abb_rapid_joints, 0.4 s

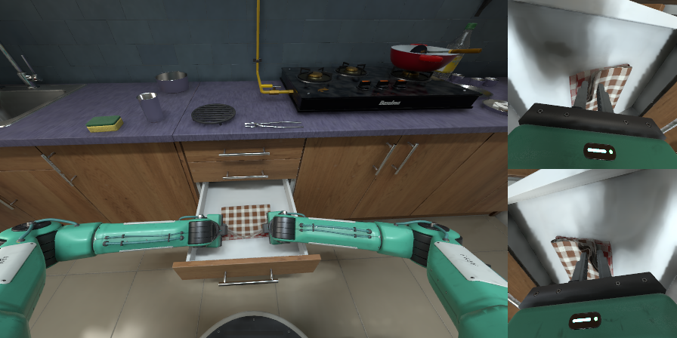R joints 52 33 -89 111 23 -72 -10, 530 -65 478, 51 13 -85, -85 -9 -52, 18. L joints 56 43 -95 116 22 -63 -3, 519 126 479, 52 -17 -84, 85 0 52, 18. Torso joints 362. Base. Head 0 42. Camera 138 0 1159, 74 0 -67, 0 -100 0
T_ROB_R: MoveAbsJ [52.1,33.0,-88.9,111.3,23.0,-72.0,-10.5], vmax, fine, tool0;
T_ROB_R: g_MoveTo 18.4;
T_ROB_L: MoveAbsJ [55.9,43.2,-94.8,116.4,22.4,-63.0,-3.0], vmax, fine, tool0;
T_ROB_L: g_MoveTo 18.2;
Set_torso [361.9];
Set_base [0.0,0.0,0.0];
Set_head [0.0,42.0];

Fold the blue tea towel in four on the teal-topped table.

T_ROB_R: MoveAbsJ [52.1,33.7,-88.7,113.9,23.4,-73.9,-10.0], vmax, fine, tool0;
T_ROB_R: g_MoveTo 24.4;
T_ROB_L: MoveAbsJ [55.9,43.8,-94.6,118.9,22.7,-64.9,-2.5], vmax, fine, tool0;
T_ROB_L: g_MoveTo 24.2;
Set_base [0.0,0.1,0.0];
